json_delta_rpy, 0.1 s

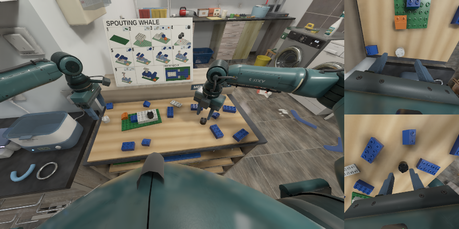R 438 -202 71, 1 1 -100, -71 -71 -1, 42. L 504 265 95, 0 -1 -100, -99 12 0, 73. Base. Head -7 48. Camera 107 -11 464, 66 -9 -74, -13 -99 0

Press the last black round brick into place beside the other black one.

{"right": {"position": {"x": 0.0, "y": -1.6, "z": -2.3}, "rotation": {"roll": -0.3, "pitch": -0.2, "yaw": 0.6}}}
